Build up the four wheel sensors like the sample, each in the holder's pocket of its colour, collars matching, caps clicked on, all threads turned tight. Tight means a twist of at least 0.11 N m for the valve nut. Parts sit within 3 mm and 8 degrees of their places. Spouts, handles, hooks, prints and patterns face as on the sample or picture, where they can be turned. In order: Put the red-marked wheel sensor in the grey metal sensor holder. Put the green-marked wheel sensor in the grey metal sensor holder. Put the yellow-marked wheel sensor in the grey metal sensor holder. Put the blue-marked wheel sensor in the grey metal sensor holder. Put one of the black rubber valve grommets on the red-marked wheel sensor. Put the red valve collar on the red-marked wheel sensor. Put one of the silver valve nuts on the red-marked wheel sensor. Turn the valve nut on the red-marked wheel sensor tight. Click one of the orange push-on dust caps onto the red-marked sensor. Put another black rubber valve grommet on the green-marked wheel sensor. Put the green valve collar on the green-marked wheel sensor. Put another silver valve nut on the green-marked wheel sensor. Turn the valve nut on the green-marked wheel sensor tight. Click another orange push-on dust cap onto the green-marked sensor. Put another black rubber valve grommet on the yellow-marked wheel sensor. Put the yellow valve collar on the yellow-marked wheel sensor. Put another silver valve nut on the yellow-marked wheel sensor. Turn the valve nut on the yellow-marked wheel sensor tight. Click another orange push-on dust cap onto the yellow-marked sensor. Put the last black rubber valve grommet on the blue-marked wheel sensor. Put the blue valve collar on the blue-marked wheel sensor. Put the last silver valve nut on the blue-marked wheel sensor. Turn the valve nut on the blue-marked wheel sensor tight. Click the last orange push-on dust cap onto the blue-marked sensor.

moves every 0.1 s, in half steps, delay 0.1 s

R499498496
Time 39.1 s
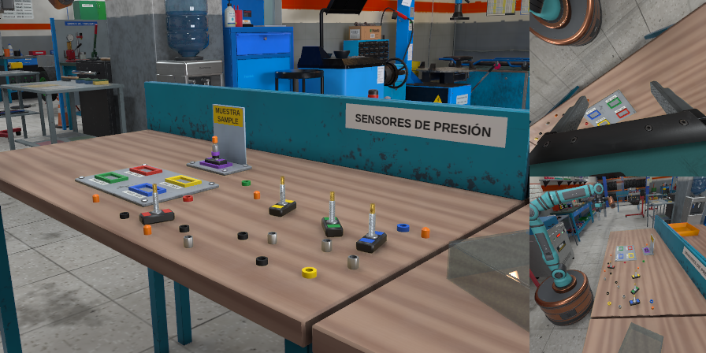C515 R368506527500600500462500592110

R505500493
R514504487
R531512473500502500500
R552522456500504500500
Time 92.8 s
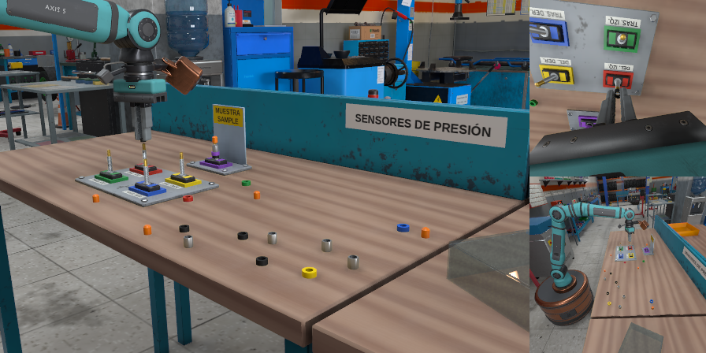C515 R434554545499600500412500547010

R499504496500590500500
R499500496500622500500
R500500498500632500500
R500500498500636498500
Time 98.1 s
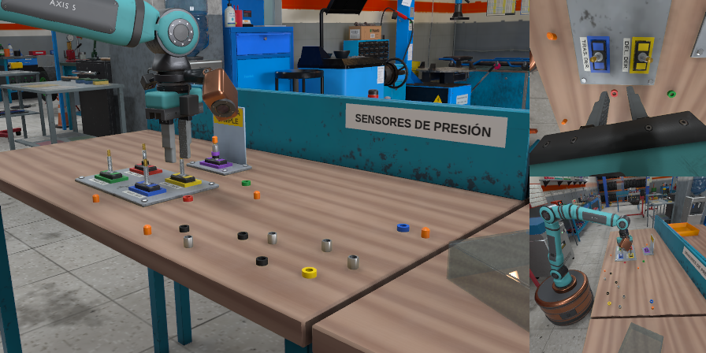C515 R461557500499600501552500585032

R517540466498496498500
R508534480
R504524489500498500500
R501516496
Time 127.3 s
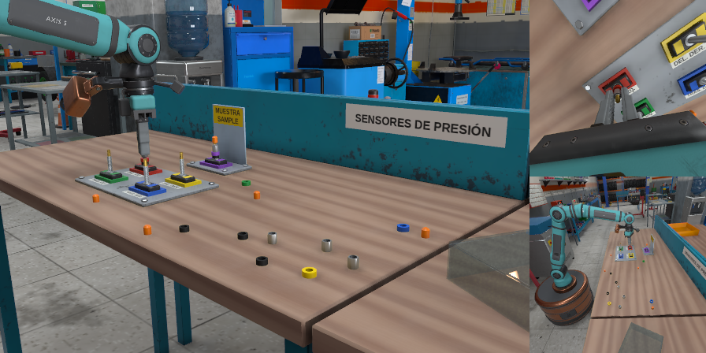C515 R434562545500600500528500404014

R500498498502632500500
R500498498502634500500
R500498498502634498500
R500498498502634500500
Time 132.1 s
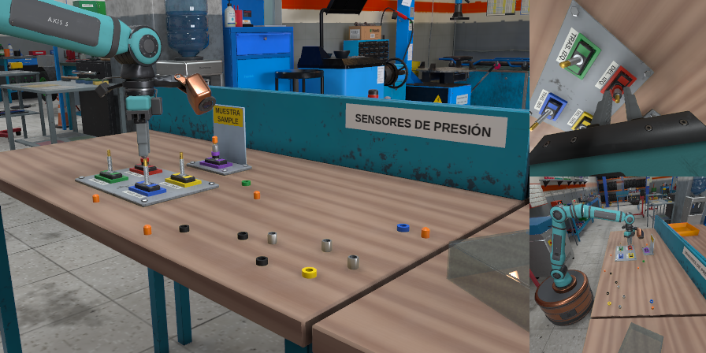C515 R434562545500600500481500598022

R500496498502366500500
R500496498502368500500
R500496498500368500500
R500498498500366500500
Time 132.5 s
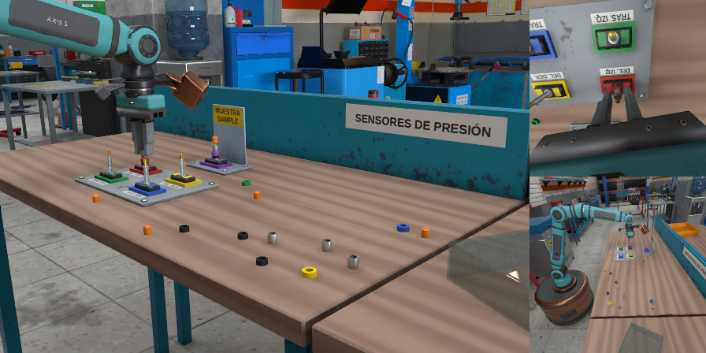C515 R434562545500600500421500561022

R500498498500366500500
R500496498500366502500
R499496496500368502500
R499496496500368502500
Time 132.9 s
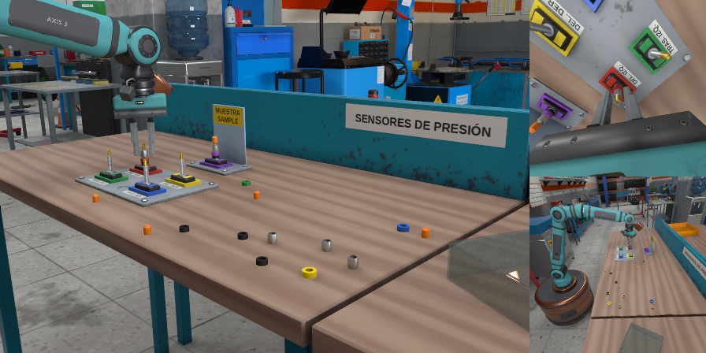C515 R434562545500600500404500473022

R500498498500368500500
R498496498500366500500
R498496498500366500500
R500496498500366502500
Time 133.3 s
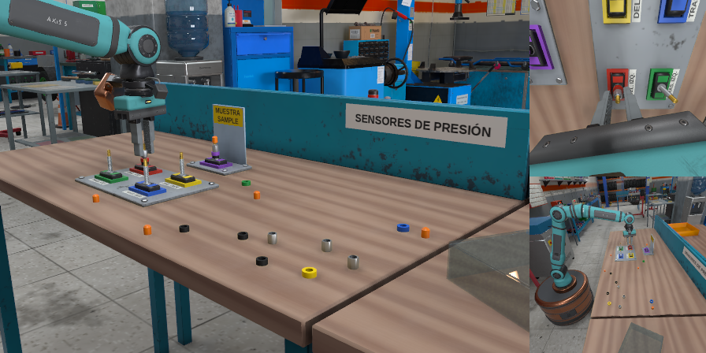C515 R434562545500600500454500411022

R500498498500368502500
R500498498500374500500
R500496498500412500500
R499496496
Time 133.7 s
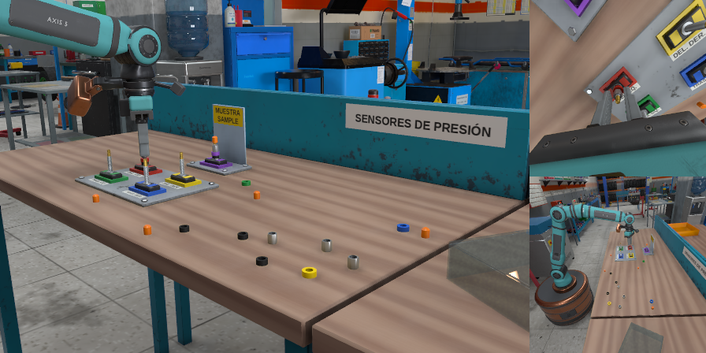C515 R434562545500600500533501406022

hold
hold
R498496498
hold
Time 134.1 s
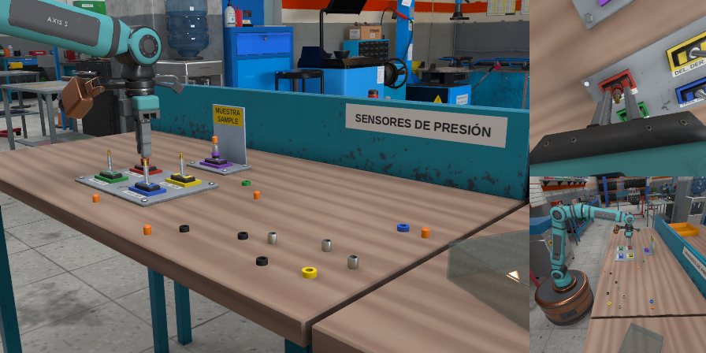C515 R434562545500600500550500414022

hold
hold
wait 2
R498496498500498500478
hold
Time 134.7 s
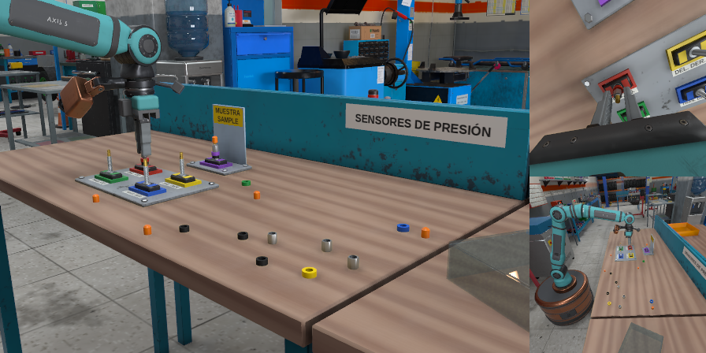C515 R434562545500600500550500413022

hold
R500498498
R500498498500526500500
R500498498500570500500
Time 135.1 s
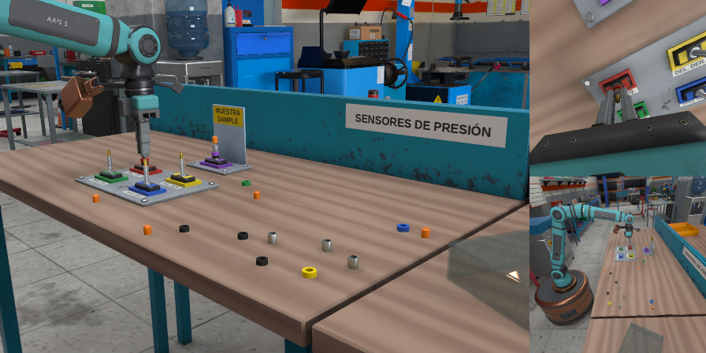C515 R433562545500600500551500414012

R500498498500608500500
R500498498500626500500
R500498498500632500500
R500498498500634500500
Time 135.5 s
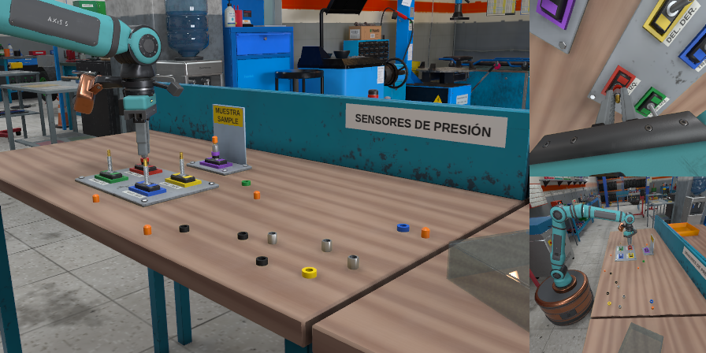C515 R433562545500600500499500400012

R500498498502634498500
R497498496502632498500
R497498496502632498500
R497498496500634500500
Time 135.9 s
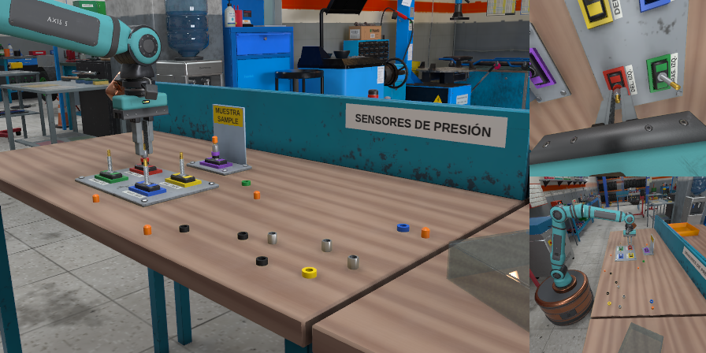C515 R434562545500600500420500440012

R500498498500634500500
R500498498500634500500
R500498498500632500500
R498498498500632500500
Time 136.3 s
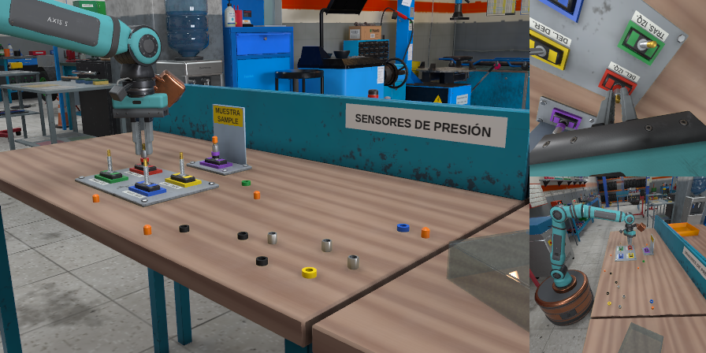C515 R434562545500600500402500519012

R497498496500634500500
R497498496500634500500
R499498496500634500500
R500498498498632500500
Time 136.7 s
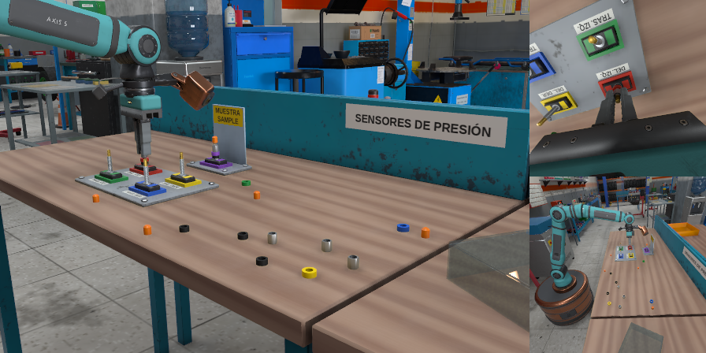C515 R433562545500600501447499585012

R500498498498632500500
R498500498498632500500
R498498498500634500500
R498498498500634500500
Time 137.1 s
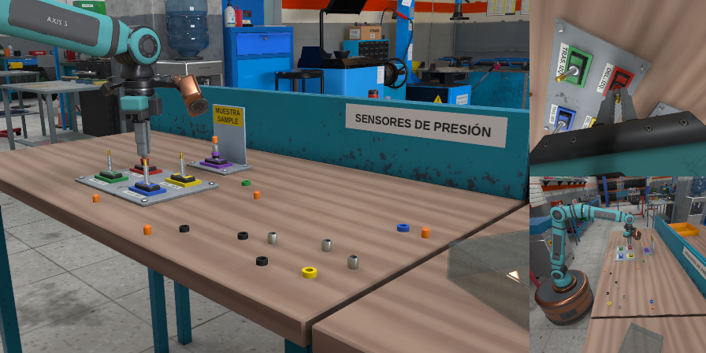C515 R434562545500600500515500599012

R500498498500634500500
R500500498500634500500
R500500498500634502500
R500500498500632502500
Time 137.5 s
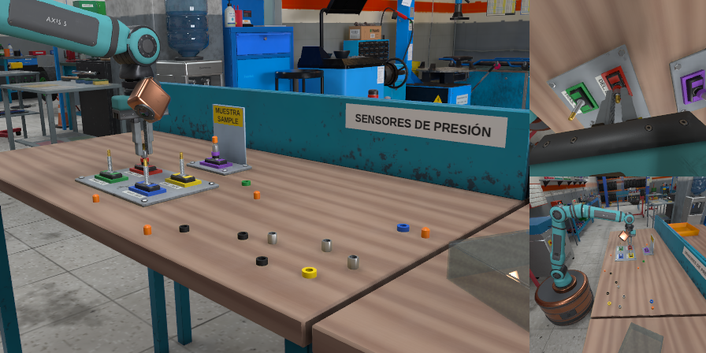C515 R433562545500600500583500556012

R500500498500632502500
R500500498500632500500
R500500498500610500500
R500500498500566500500
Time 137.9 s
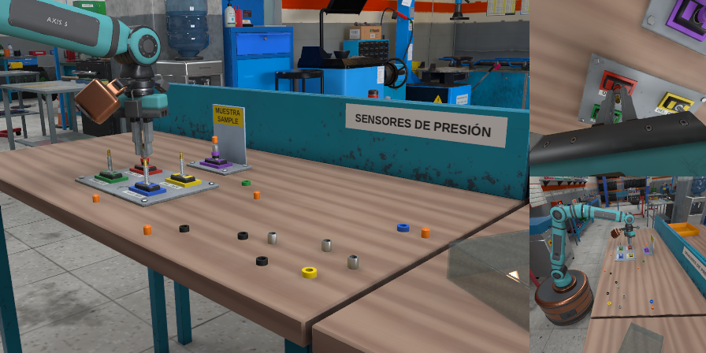C515 R433562545500600500595500468012

hold
hold
hold
hold
R500500498500500500510
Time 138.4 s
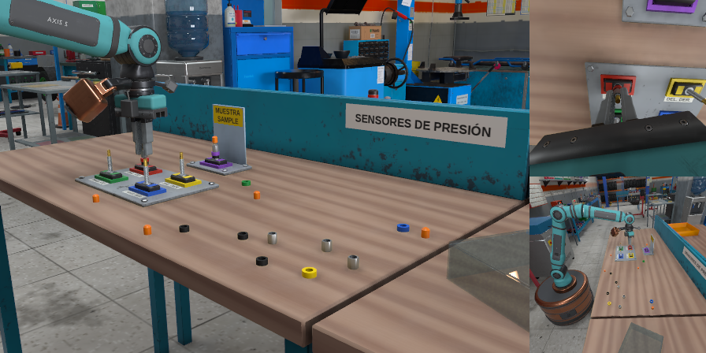C515 R433562545500600500587500450012

R500500498500500500509
hold
hold
R497496496502474500500
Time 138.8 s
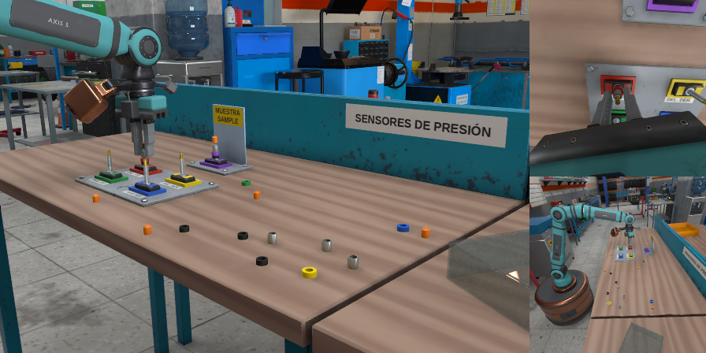C515 R434562545500600500587500450021

R497496496502432500500
R499496496500394500500
R500496498500376500500
R500496498500370500500
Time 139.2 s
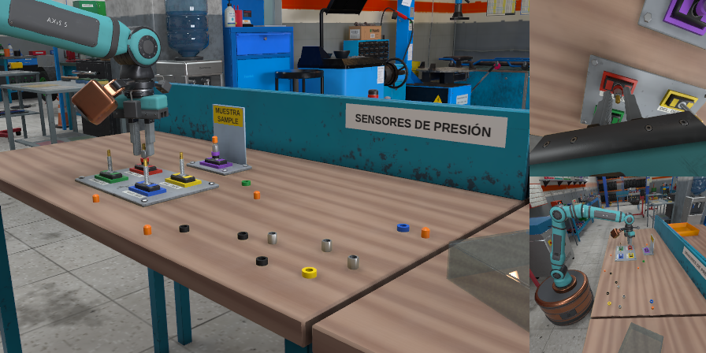C515 R433562545500600500598500481021

R500496498500368500500
R500496498502368498500
R500496498502370498500
R498496498502370498500
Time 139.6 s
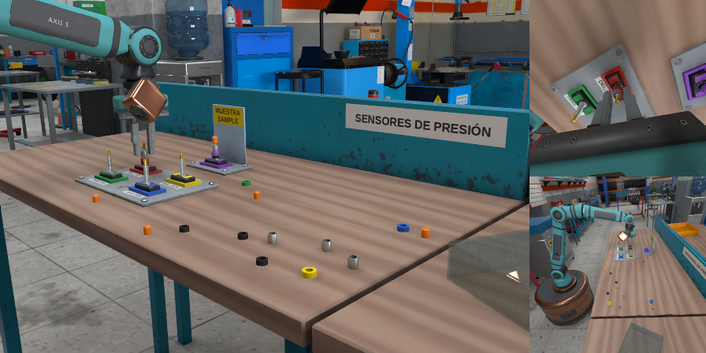C515 R434562545499600500587501549021

R498496498500370500500
R498498498500370500500
R500498498500370500500
R499496496502370500500
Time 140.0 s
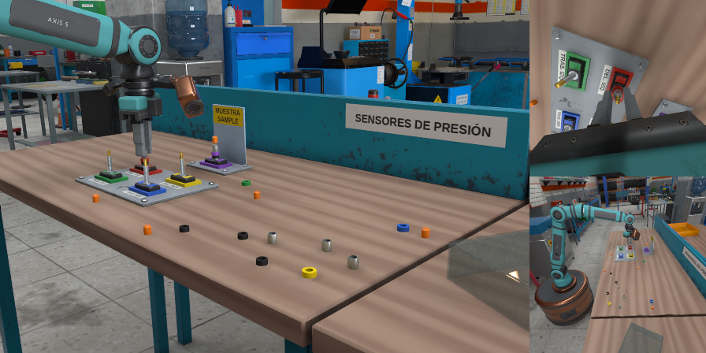C515 R433562545499600499515501599021

R499496496502370500500
R499496496502370500500
R500496498502370500500
R500496498502370500500
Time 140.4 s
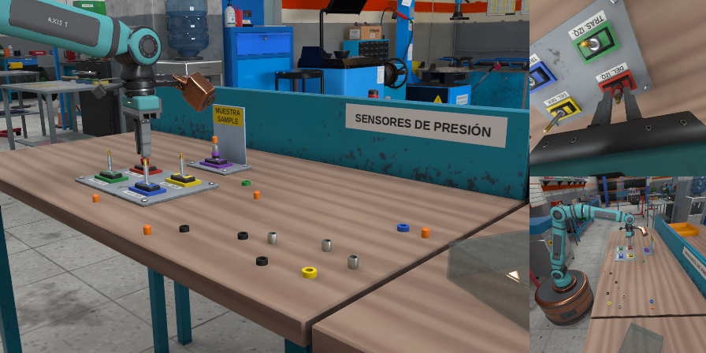C515 R433562545500600500439500580021

R500496498502370500500
R500498498500370500500
R500498498500368500500
R498498498500368500500
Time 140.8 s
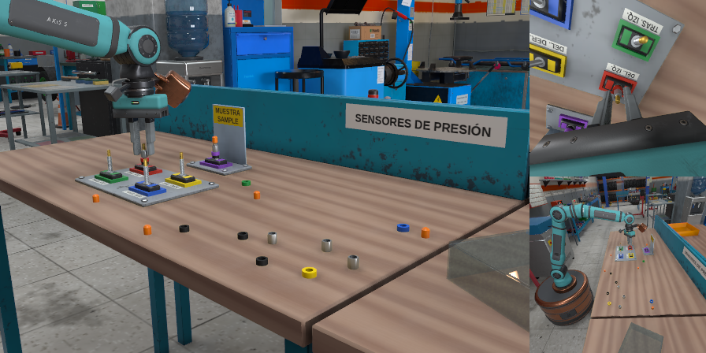C515 R434562545500600500401500512021

R497496496500370502500
R497496496500370502500
R500496498500370502500
R500496498500370500500
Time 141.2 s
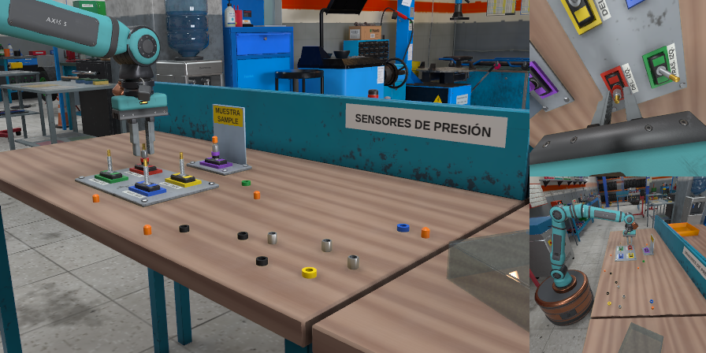C515 R433562545500600500423500436021

R500496498500370500500
R500496498500394500500
R500498498500436500500
hold
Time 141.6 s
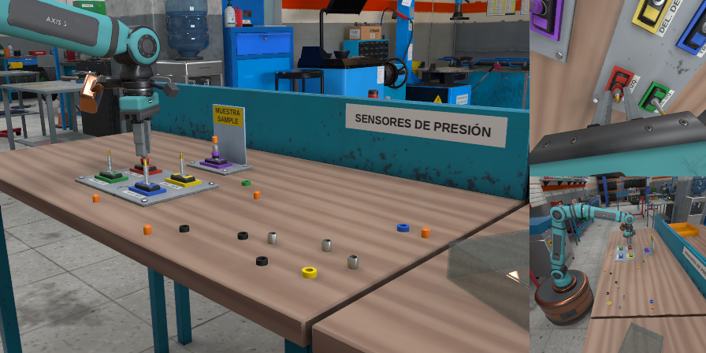C515 R433562545500600500490500401021

hold
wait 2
R500496498500500500479
hold
hold
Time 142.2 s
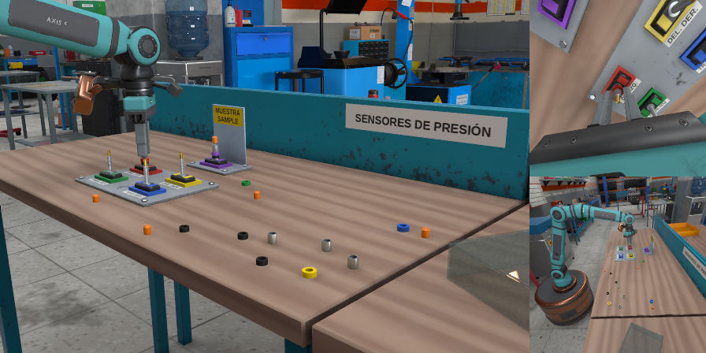C515 R434562545500600500501500400021

hold
hold
hold
R497496496500524500500
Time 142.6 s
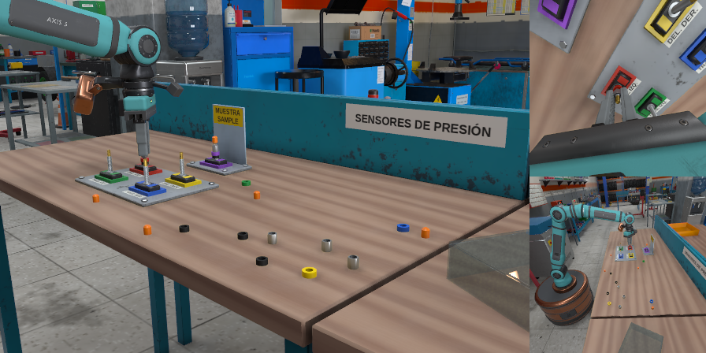C515 R434562545500600500501500400012

R497496496500568500500
R498498498500606500500
R500498498500624500500
R500498498500628500500
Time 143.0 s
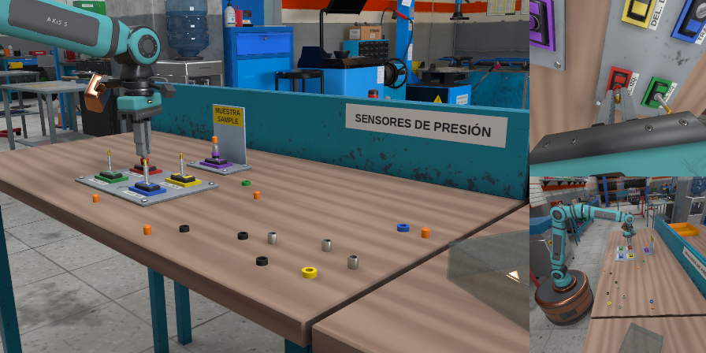C515 R433562545500600500459500409012

R500498498502630500500
R500498498502630500500
R500498498502632500500
R500498498500630500500
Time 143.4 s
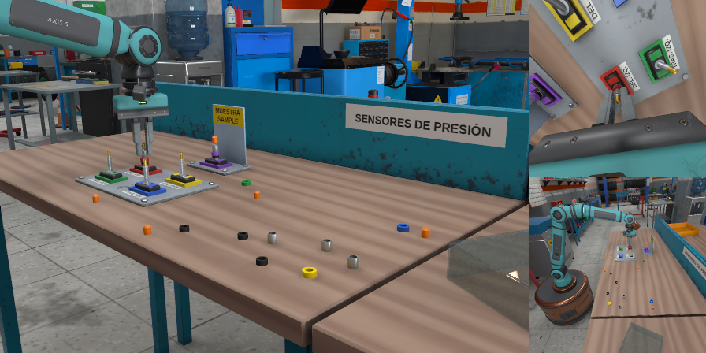C515 R434562545500600500410499457012

R497498496500630498500
R497498496500630498500
R497498496500630498500
R500498498500630500500
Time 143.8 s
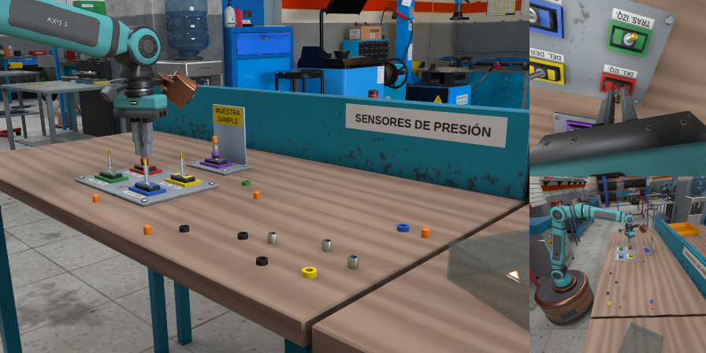C515 R433562545500600500406500535012

R500498498500630500500
R500498498500632500500
R500498498500632500500
R500498498500630500500
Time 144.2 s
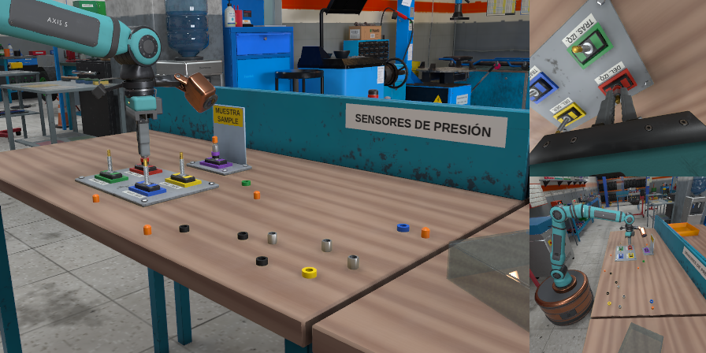C515 R434562545500600500460500592012

R498498498500630500500
R498498498500630500500
R498498498498630500500
R500498498498630500500
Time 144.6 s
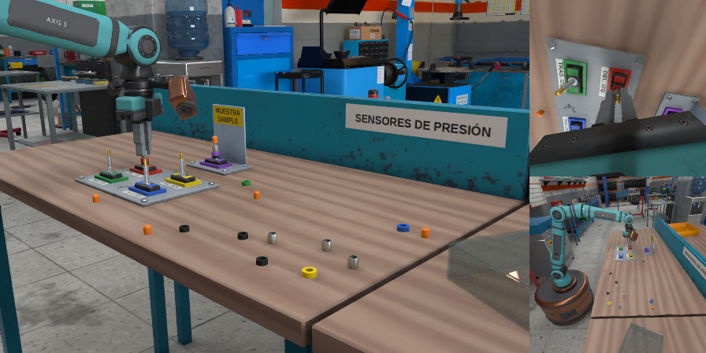C515 R433562545500600501539499592012

R500498498500630502500
R499498496500630500500
R499498496500630500500
R498498498500632500500
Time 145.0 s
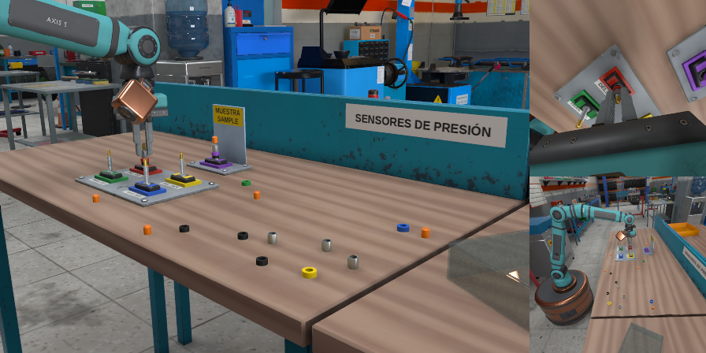C515 R434562545500600500596500527012

R498498498500632502500
R500498498500606502500
R499498496500562502500
hold
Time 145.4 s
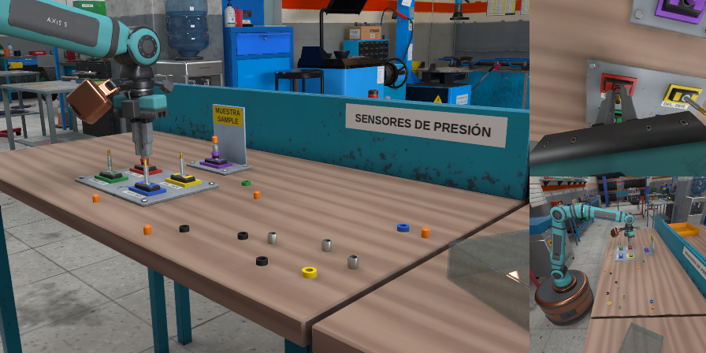C515 R433562545500600500590500455012

R500498498500506500500
hold
hold
hold
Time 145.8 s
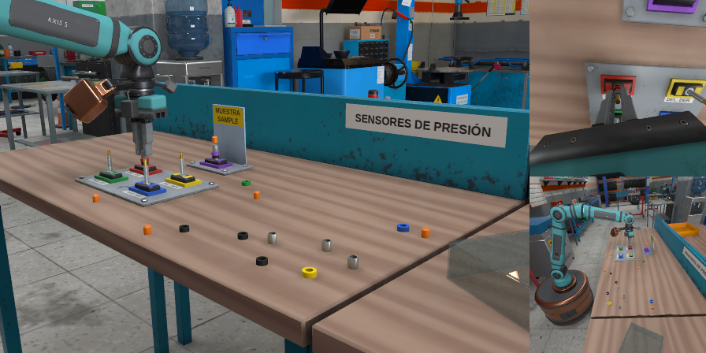C515 R434562545500600500587500450012

R499498496500500500510
R499498496500500500509
hold
R498496498
R498496498502476500500
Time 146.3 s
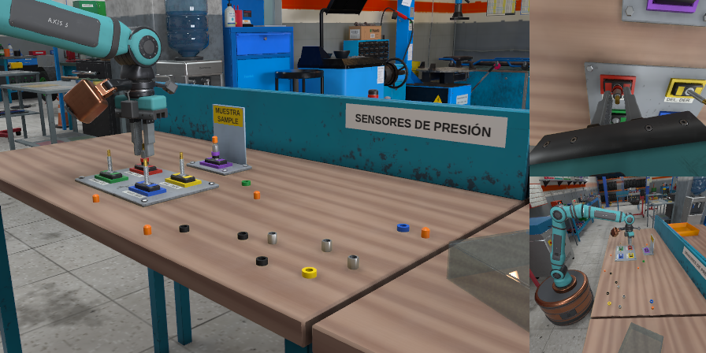C515 R434562545500600500587500450021

R498498498502432500500
R500498498500394500500
R500498498500376500500
R500496498500370500500
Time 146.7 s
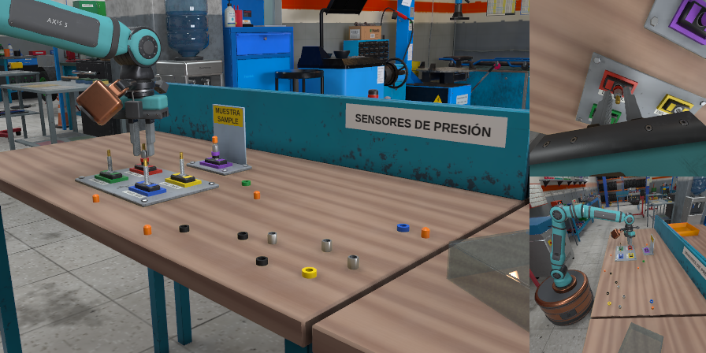C515 R433562545500600500600500491021

R500496498500370500500
R500496498500370498500
R500496498502370498500
R498496498502368500500
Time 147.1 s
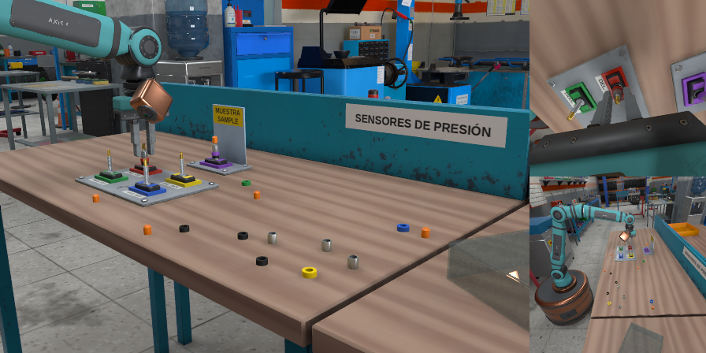C515 R434562545499600499576501565021

R497496496502368500500
R499498496500370500500
R500498498502370498500
R500496498502370500500
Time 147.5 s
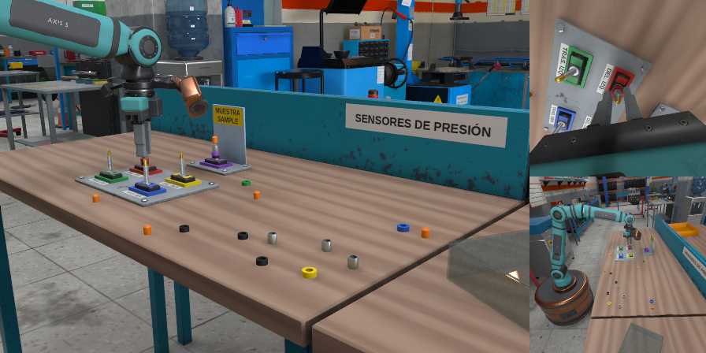C515 R433562545499600499505501600021

R498496498502370500500
R499496496500370500500
R500496498502370500500
R500496498502370500500
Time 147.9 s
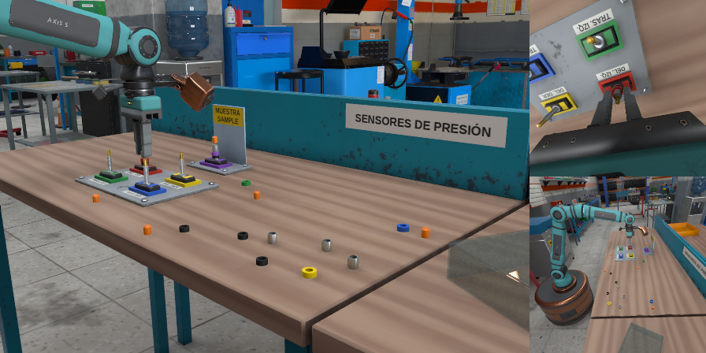C515 R433562545500600500439500580021

R500496498502370500500
R499496496500370500500
R499496496500370500500
R500498498500370500500
